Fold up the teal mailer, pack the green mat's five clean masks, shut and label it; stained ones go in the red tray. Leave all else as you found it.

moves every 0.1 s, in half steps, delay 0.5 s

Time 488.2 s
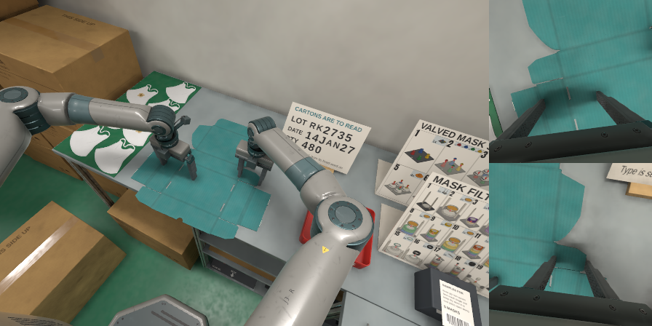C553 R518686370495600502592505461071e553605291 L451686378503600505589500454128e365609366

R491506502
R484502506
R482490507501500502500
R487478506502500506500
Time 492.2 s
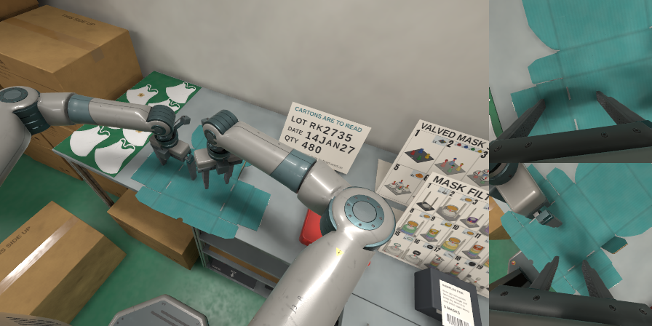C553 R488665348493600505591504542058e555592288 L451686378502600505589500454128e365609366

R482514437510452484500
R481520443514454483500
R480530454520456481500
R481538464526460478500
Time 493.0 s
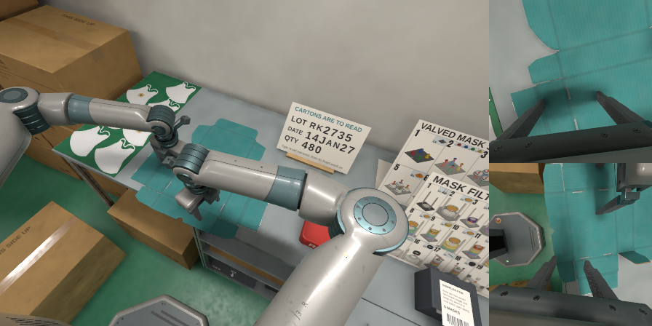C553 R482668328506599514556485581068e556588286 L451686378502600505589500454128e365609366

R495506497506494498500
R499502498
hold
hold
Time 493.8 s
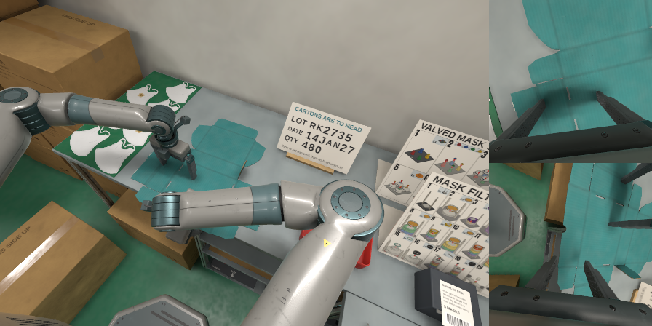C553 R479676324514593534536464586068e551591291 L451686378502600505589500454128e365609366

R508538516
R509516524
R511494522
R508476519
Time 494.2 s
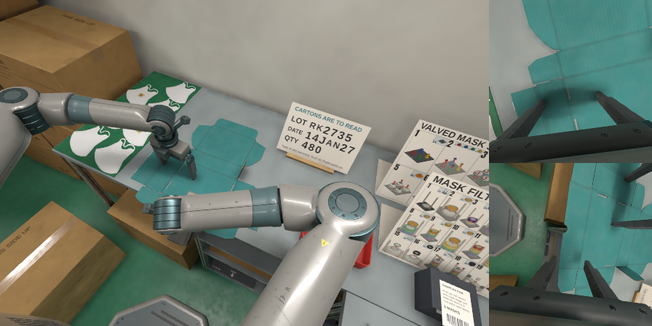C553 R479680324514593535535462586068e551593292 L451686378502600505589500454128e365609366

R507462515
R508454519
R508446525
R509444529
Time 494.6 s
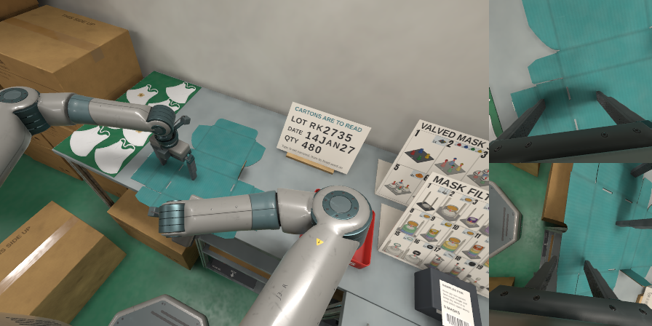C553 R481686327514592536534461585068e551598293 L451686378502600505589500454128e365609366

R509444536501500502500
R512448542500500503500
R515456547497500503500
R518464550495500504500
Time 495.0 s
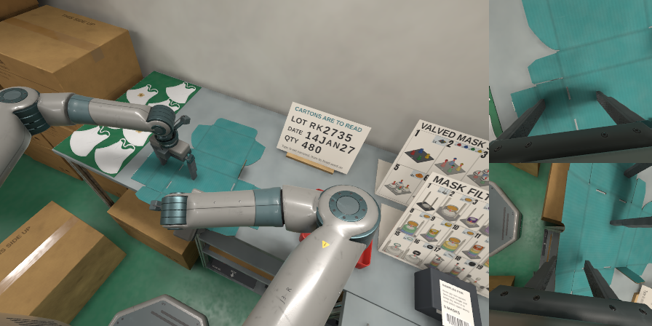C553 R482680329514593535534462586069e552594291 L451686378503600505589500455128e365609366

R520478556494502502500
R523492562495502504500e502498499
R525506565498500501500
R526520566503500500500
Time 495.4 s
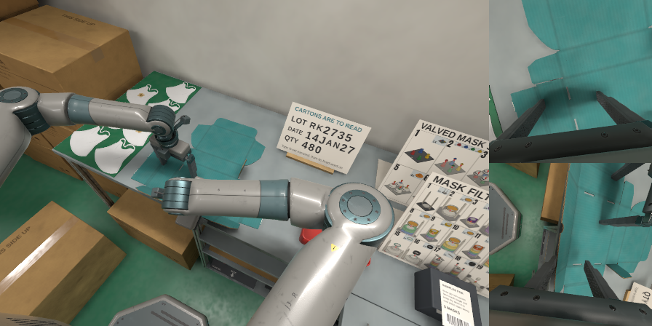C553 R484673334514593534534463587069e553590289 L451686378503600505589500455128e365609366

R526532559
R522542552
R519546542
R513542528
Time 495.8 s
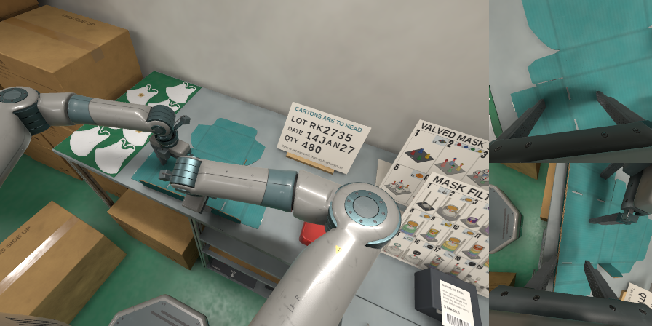C553 R487670342512595530535467588069e554587288 L451686378503600505589500455128e365609366

R507512515497500500500
R504482505491500502500
R497448487484500506500
R490420472479500509500
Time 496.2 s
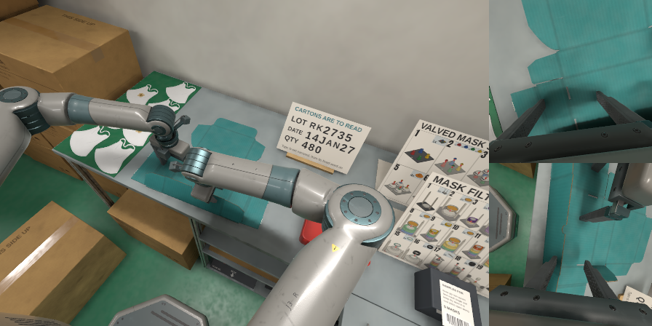C553 R491675352512594531535467588068e553591289 L451686378503600505589500455128e365609366

R487426469481500508500
R489452478
hold
R496492495498500501500
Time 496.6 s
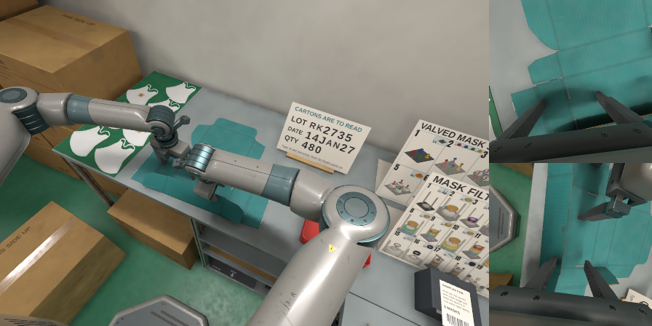C553 R491674352511596526535472589069e553591289 L451686378503600505589500455128e365609366

R497496497
hold
hold
R512498459498508507500e527496473
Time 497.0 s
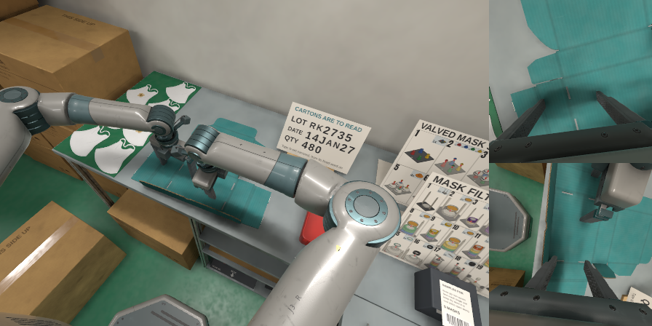C553 R490665349507598518536481591068e553586288 L451686378503600505589500455128e365609366

R526498419496516514482
R538498383495524519500
R542496369494526521474
R541496365492526522500
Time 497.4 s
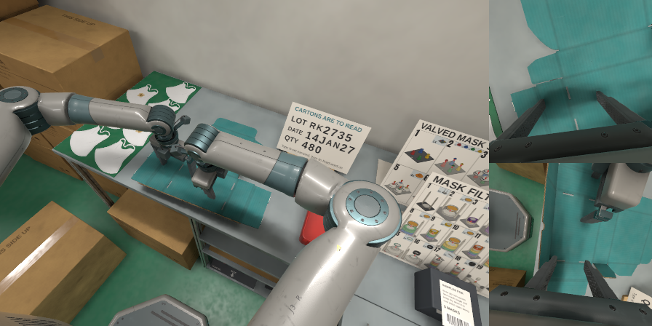C553 R489665349507598518536481591068e553586288 L451686378503600505589500455128e365609366

R538500370492528522480
R532520391491532520500
R526544419491538518490
R514572457492542515500e529548463
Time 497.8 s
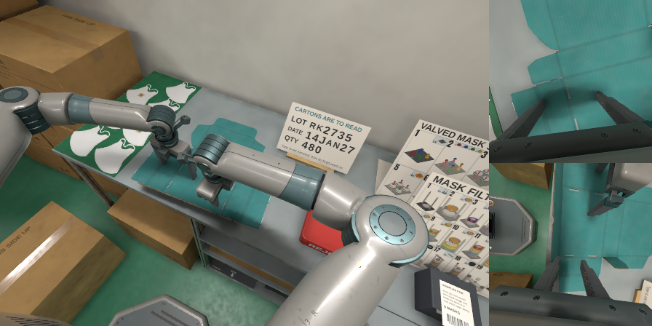C553 R494665334501599516547486587030e564586277 L451686378503600505589500455128e365609366

R508586491493546511500
R523568531495546512500
R541542565496546514500
R540516599498546517500
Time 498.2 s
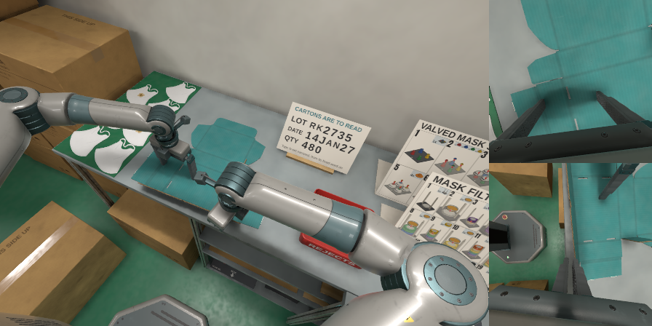C553 R499666318493599513559494580000e573589264 L451686378503600505589500455128e365609366

R525504617500546518500
R492500619500544518500e471520555
R460500608498544520500e464514563
R430500584498544520500
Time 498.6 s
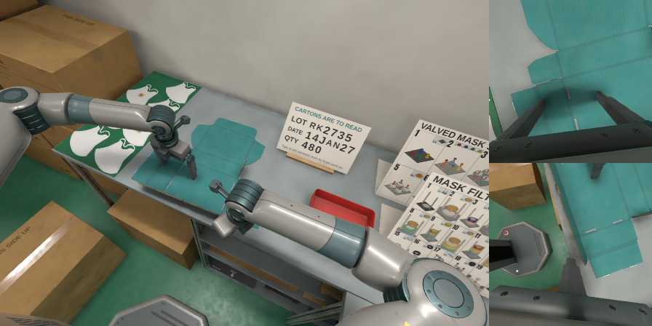C553 R503678319488599512579502561000e578598260 L451686378503600505589500455128e365609366

R408500561498544523500
R403498534498544523500
R407498510495544522500
R417498488493544519500
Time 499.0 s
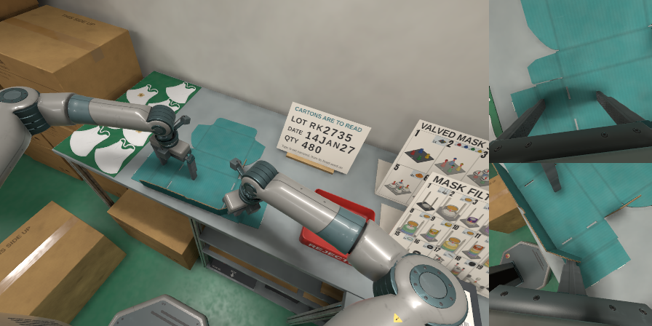C553 R505679334482597514590511543000e576601263 L451686378503600505589500455128e365609366

R430494475492544515500
R462474479489544512500
R501448489488544510500e505470491
R538420492485544507500e514452476
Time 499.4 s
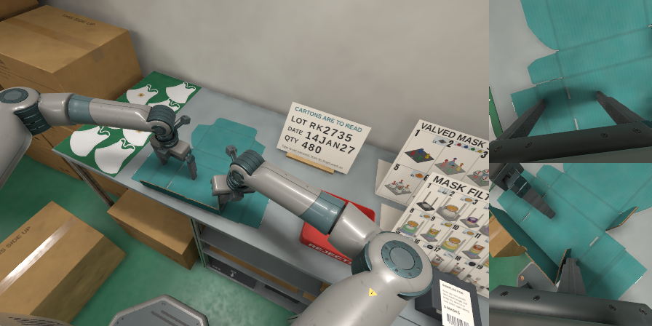C553 R490679344474595517596523517000e569604274 L451686378503600505589500455128e365610366

R562408490484542503500e521436462
R589428491482532497500e519452463
R612454498480524491521e517468468
R630484504479514487500e514486476
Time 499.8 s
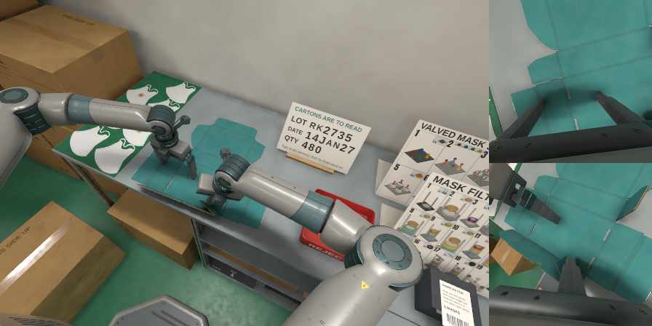C553 R483677341471594519595530496000e568604276 L451686378503600505589500454128e365610366

R639504507478510482537e508492485
R637528506481506477500e503498495
R629548505483504473520e498506504
R603578503488502476500e496522511
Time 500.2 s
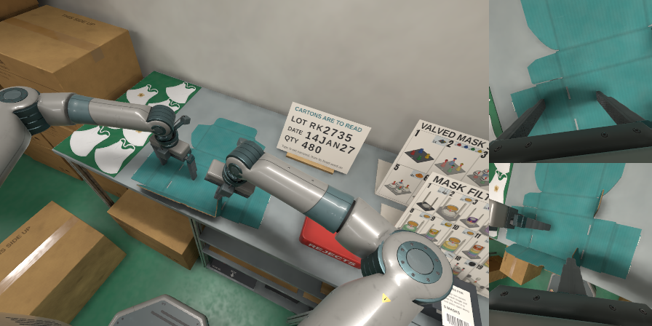C553 R492665340474595517592529473000e570595271 L451686378503600505589500454128e365609366

R574596501492502481507
R541580500
R520548499
R507518499499500496500
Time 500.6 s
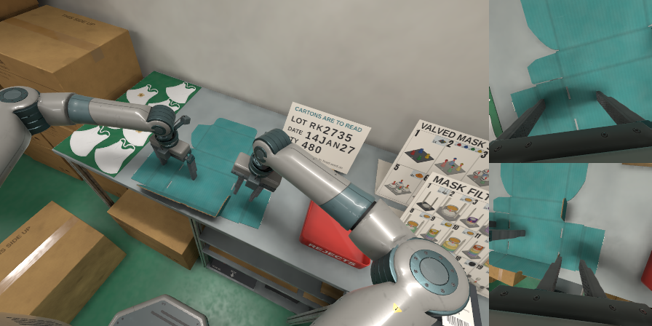C553 R514666341484598507592517466058e573593267 L451686378503600505589500454128e365609366

hold
hold
hold
hold
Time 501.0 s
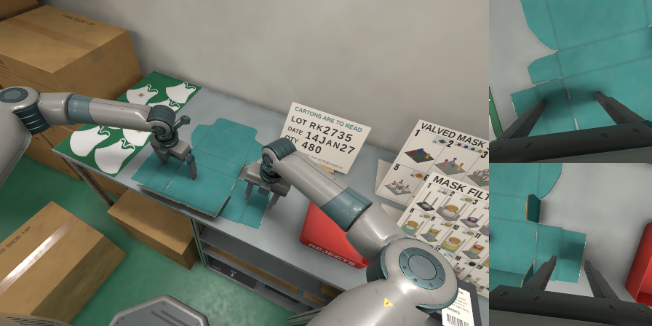C553 R526680342493600502593507464071e573598268 L451686378503600505589500454128e365609366

hold
hold
R498500501
hold
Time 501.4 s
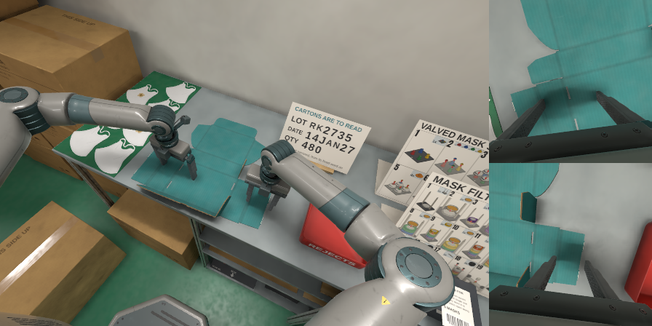C553 R526680342495600502593506464071e572598268 L451686378503600505589500454128e365609366

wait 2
R496516498
R493532498
R492538496
R493534498
R487520503
R481512505
R479504507
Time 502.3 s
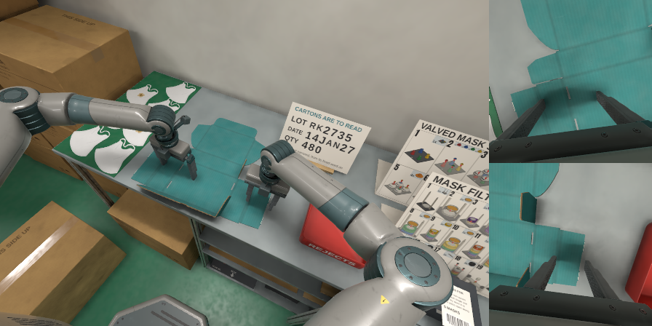C553 R526681342495600502593506464071e572599269 L451686378503600505589500454128e365609366

R482498507
R485492504501500502500
R485486504
R490486503
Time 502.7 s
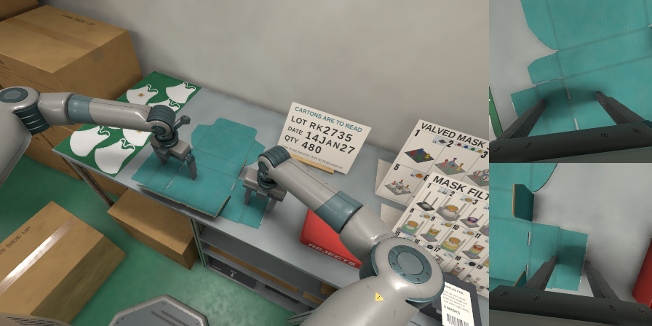C553 R524686342495600502593506464071e572602270 L451686378503600505589500454128e365609366

R491490502
R500498500
R507502496
R506506498
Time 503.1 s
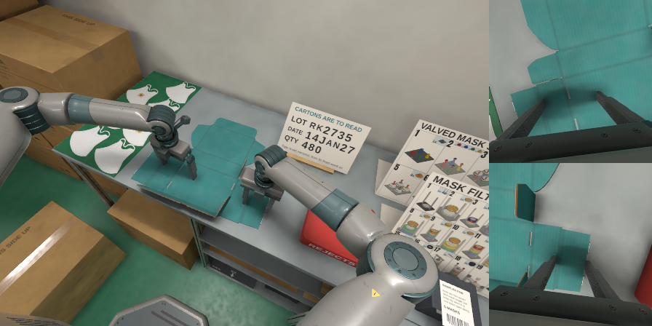C553 R523686343496600501593504464072e571602271 L451686378502600505589500454128e365609366

R502506499
R491504502
R484500506
R482494507
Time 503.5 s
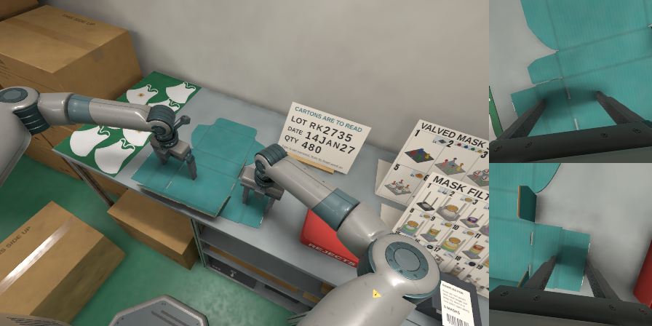C553 R523686342495600502593505464071e571601271 L451686378503600505589500454128e365609366

R482484507e490490513
R484470506e492480509
R481458505
R479446507
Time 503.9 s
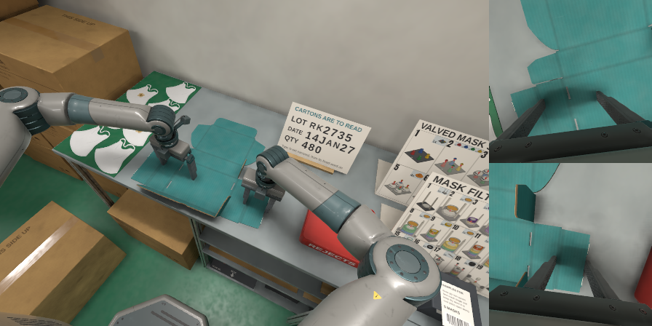C553 R523687343495600502593506464071e572602270 L451686378503600505589500454128e365609366

R475436508
R472432510
R471434511503500503496
R466446512
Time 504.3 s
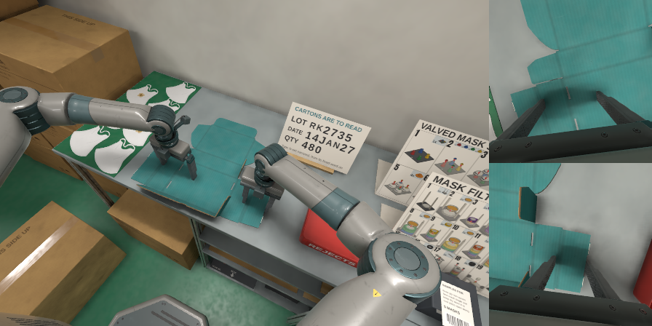C553 R523684343496600502593505463073e571601271 L451686378502600505589500454128e365609366

R460466515
R460488515500500500496
R466510512499498496500
R485528504502500490496
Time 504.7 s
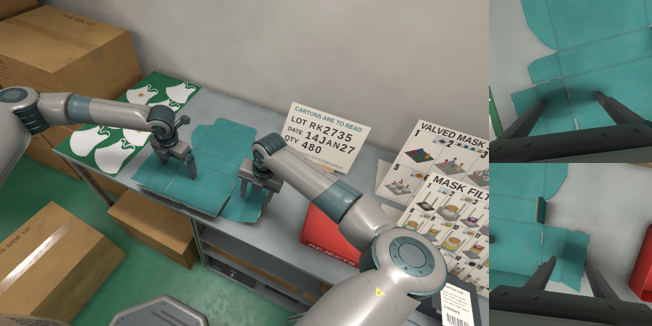C553 R520674344495600502593505464070e569595272 L451686378503600505589500454128e365609366

R507538496507500486500e497504505
R515530493507500489496
R511518494
R505508496502500499496
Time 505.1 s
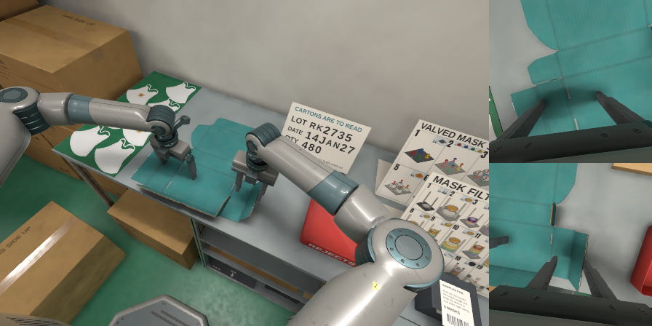C553 R514670346496600502593505464065e566593276 L451686378503600505589500454128e365609366

hold
R499500498500500500496
hold
R497500500500500500496
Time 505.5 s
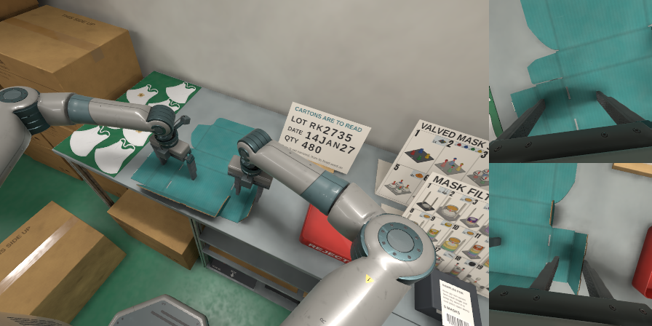C553 R516675346502600504593500464058e566593277 L451686378503600505589500454128e365609366

hold
R497500500500500500496
hold
R499500498500500500496
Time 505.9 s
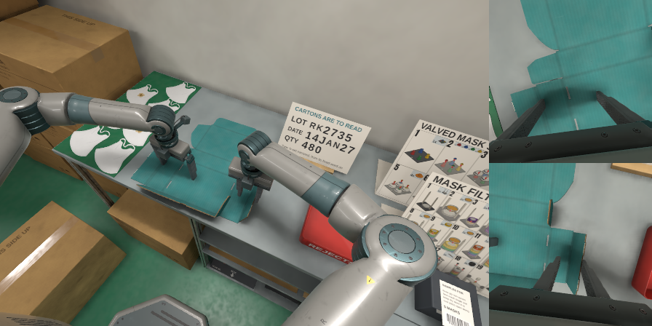C553 R516675346502600505593500463051e566593276 L451686378503600505589500454128e365609366

hold
R499500498501500502496
hold
R497500500500500500496
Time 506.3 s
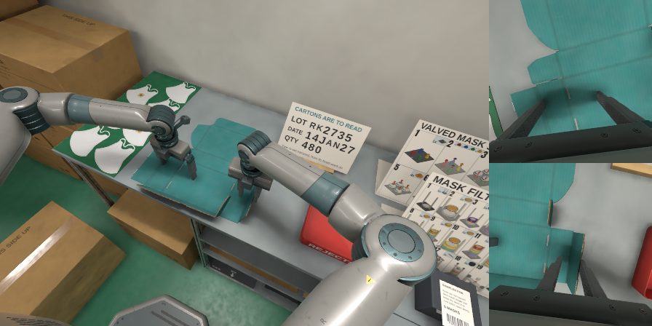C553 R516675346502600505593500463043e566593276 L451686378503600505589500454128e365609366

hold
R497500500500500500496
hold
R499500498500500500496
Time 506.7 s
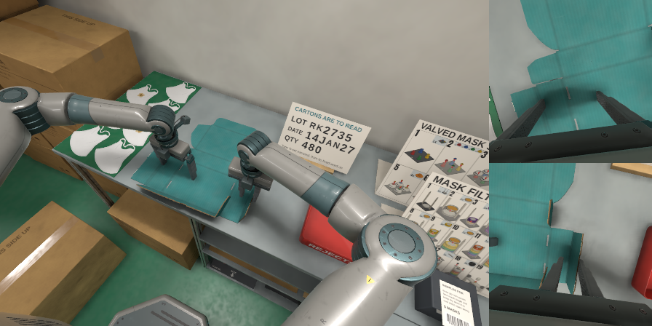C553 R516675346502600505593500463036e566593276 L451686378503600505589500454128e365609366

hold
R499500498500500500496
hold
R499500498500500500496
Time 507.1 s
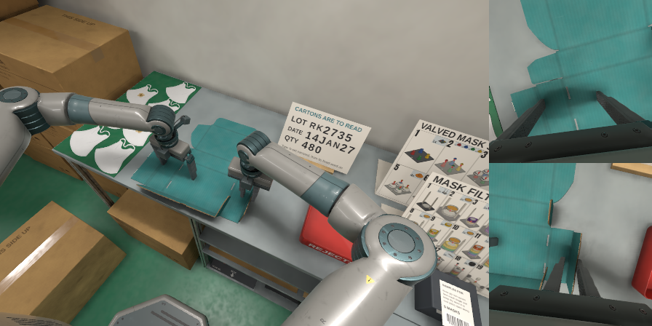C553 R516675346502600505593500463029e566593276 L451686378503600505589500454128e365609366

hold
R500500500500500500496
hold
R500498500500500500496
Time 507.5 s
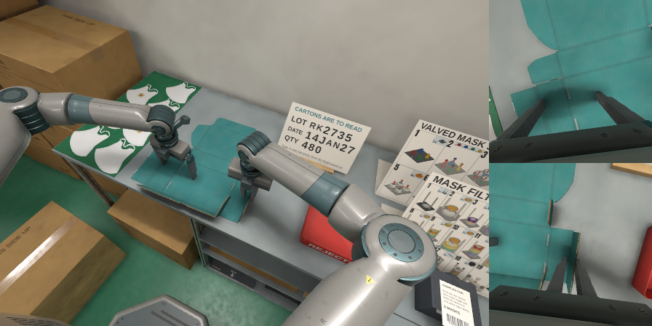C553 R516675345502600505593500463021e566593276 L451686378503600505589500454128e365609366

hold
R497498500500500500497
R497500500
R497500500500500500497
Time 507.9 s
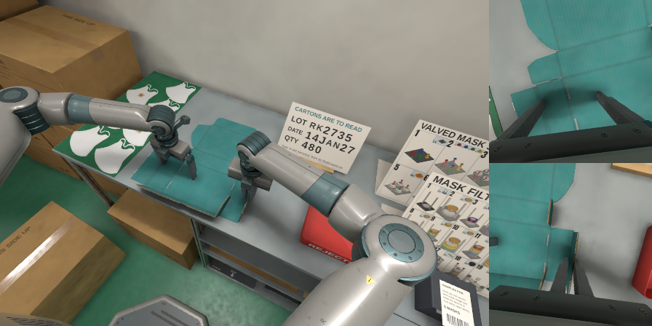C553 R516675345502600505593499463014e566593276 L451686378503600505589500454128e365609366

hold
hold
R500498500
R497490500
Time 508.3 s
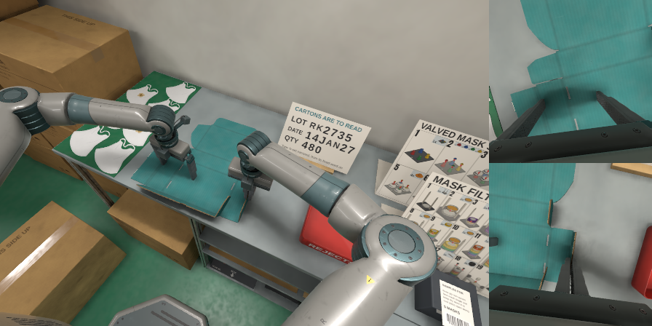C553 R516675345502600505593499463004e566593276 L451686378503600505589500454128e365609366

R494478502500500500506
R485462504
R476448509
R462444513
R448444519
R435452525
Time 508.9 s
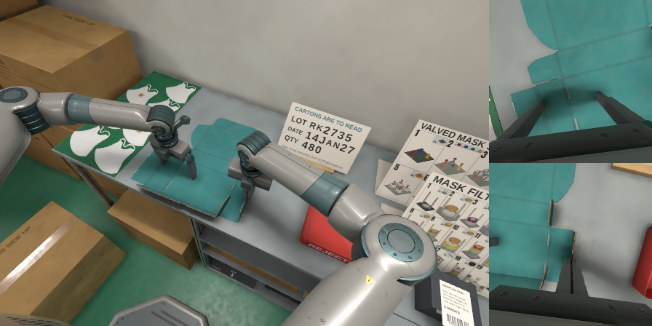C553 R516675346502600505593500463002e566593276 L451686378503600505589500454128e365609366

R428464529e455478543
R428480529499500498500
R434492526498500491506
R443504522494500484500
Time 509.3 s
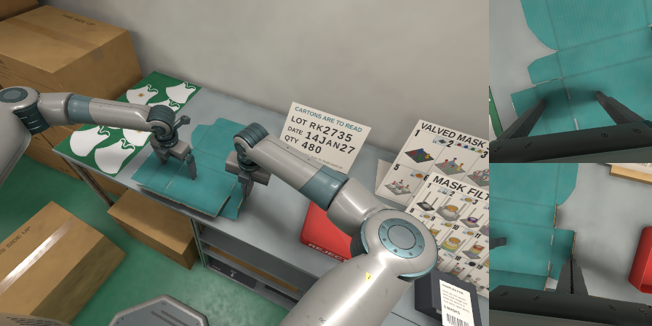C553 R513669346503600504593498463002e564590278 L451686378503600505589500454128e365609366

R453512518493500479500
R474512509497500490500
R496510501501500502520
hold
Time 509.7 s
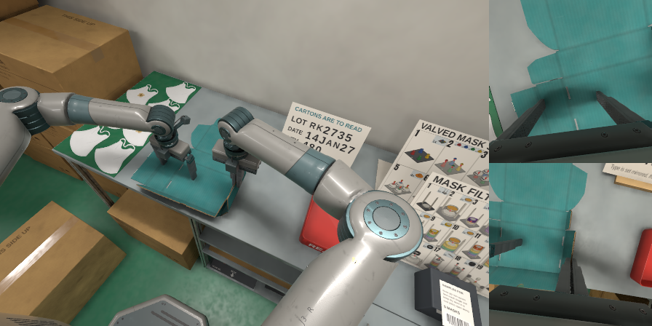C553 R503661350506600503593496463003e554584286 L451686378503600505589500454128e365609366

R511496494505496509500
R512476493503484510500
R515456490503470513500
R514448491501458514500
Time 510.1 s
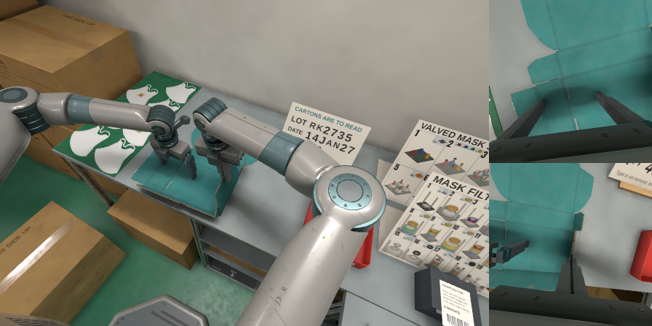C553 R496660353514599500592486464003e546582293 L451686378503600505589500454128e365609366

R508454494501452514506
R496468495501448514500
R484482500503448513505e514512491
R476494502505448512500e509512495
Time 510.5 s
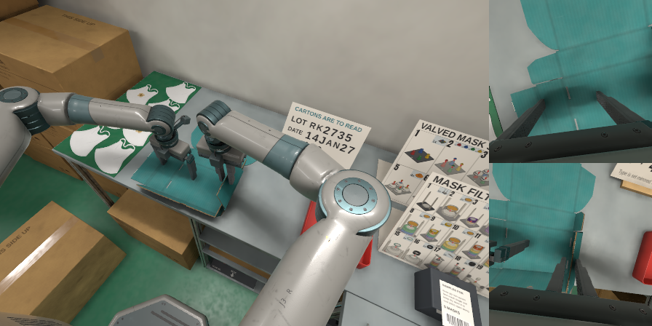C553 R498660352510600502594492467023e551583289 L451686378503600505589500454128e365609366

R468502503505448509505e501518504
R466508502505448509500e499524508
R464514504505448509506e497532513
R465518505505448509500e497534513
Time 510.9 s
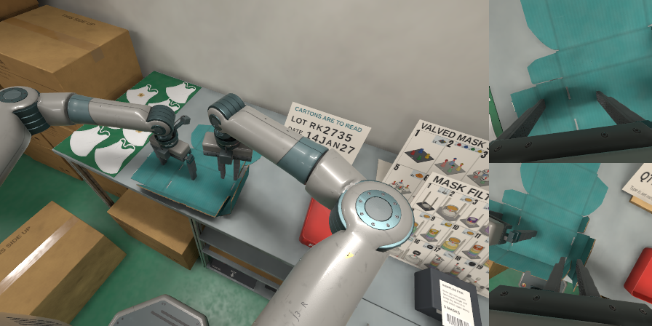C553 R499654351502600504599498489029e555583286 L451686378503600505589500454128e365609366

R467520504506450508506e499530508
R476516502505462506500
hold
hold
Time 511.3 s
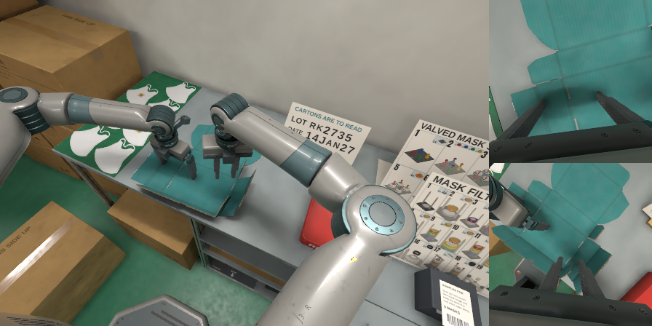C553 R495654352495600506598504517039e556585285 L451686378503600505589500454128e365609366

hold
hold
hold
hold
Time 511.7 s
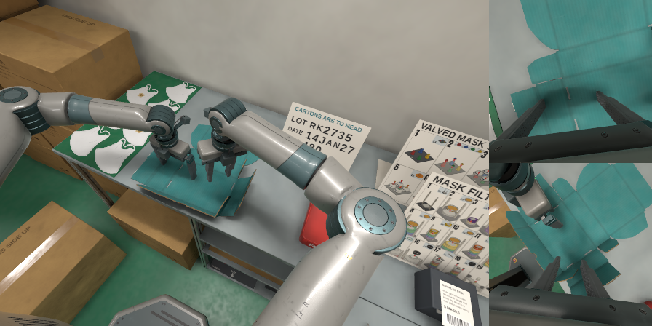C553 R490656353489599506590507543051e556589286 L451686378503600505589500454128e365609366

hold
R502500499
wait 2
R494514499501484502500 L498480494
R487526500505470503509 L496446495500500500500
R484534500505464503500 L485424497502496496500
R486532499508466504514 L474414500504488492481
R489530496507470502500 L460422502504484489500
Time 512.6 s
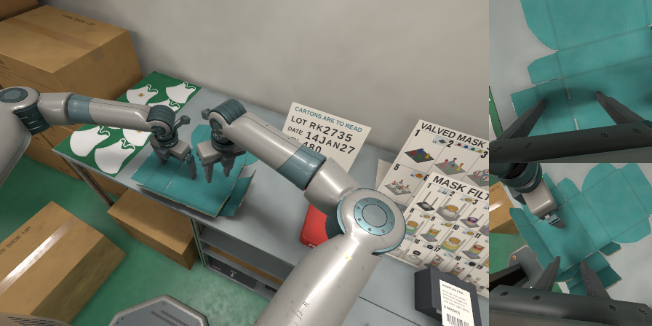C553 R489657353488599506588508546051e556590286 L451686378503600505589500454128e365609366

R490532498507470502505 L455432496503482487477e434472490
R491540502510466502500 L444448463501486489500e422474484
R488552502510458502510 L433464426498492491477
R489560499513452503500e503552503 L422476393496498493500
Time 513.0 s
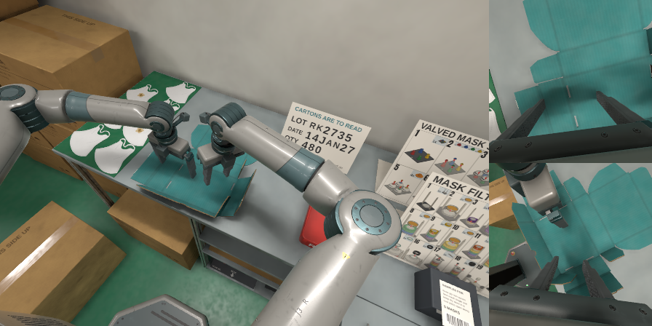C553 R488661353486599506581508558065e556594287 L450679378503600505589499455127e362605366

R487562500513450503510e503548500 L418480379494500492478
R486564499513448503500 L416482370492500494500
R489566499513452503510 L416488370492500494478
R492562499510464502500 L419498375492502494500e415506466
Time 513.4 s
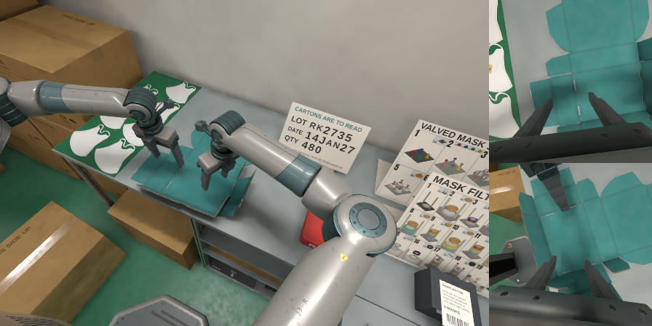C553 R486667353483598507570506572080e557599287 L442669376509599507593494463076e349601364

R496558498 L428516385492502494477
R497556497 L459556425
R500550497 L489588478
R502534499 L512580542495500497500
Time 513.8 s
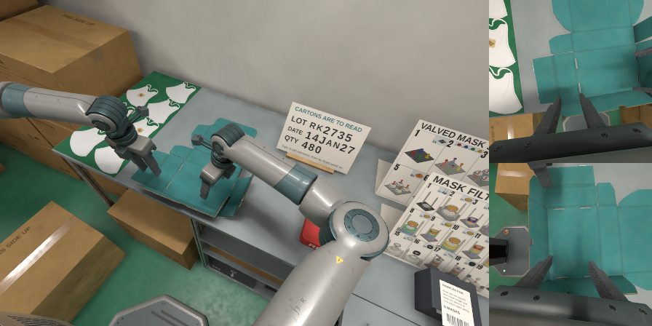C553 R485675353480598509551503586090e558605287 L431667360513599506593490463045e338600360

R503526500500500500500 L522552589494500492500
L539522610493500488500
L560506606494500487500e523512512
L590500581496500485500e556506527
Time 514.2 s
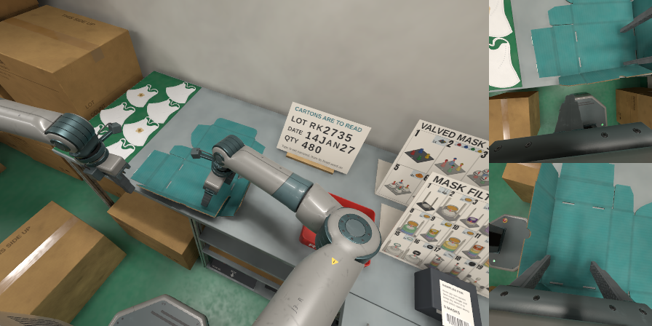C553 R483685353478597509537500593100e558611287 L420669343517599503592485463000e326602355

L613500552496500485500
L615500516496500483500
L606498490496500483500
L589498463495500481500
